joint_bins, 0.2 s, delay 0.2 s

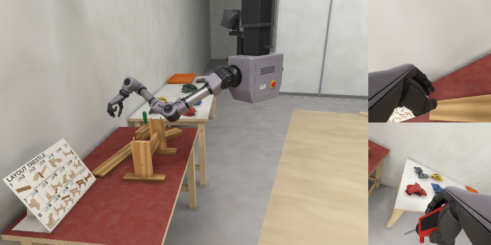R joints 51 19 81 27 -97 -14, 660 -379 332, 0 0 -100, 97 26 0, 31, tips -7 19 121, 22 61 123, 5 70 125, -13 77 122, -32 65 110. L joints 31 51 81 15 -91 43, 498 699 318, -3 8 -100, -51 -86 -5, 16, tips 15 -32 124, 22 -62 126, 5 -63 125, -11 -40 66, -27 -38 59. Torso joints 488. Base. Camera -1009 1213 801, 78 -53 -34, -58 -81 -6

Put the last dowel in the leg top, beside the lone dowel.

128 128 128 128 128 128 42 128 128 128 128 128 128 128 128 128 128 128 128 128 128 128 119 120 140 128 132 123 42 128 128 128 128 128 128 128 128 128 128 128 128 128 128 128 128 128 128 128
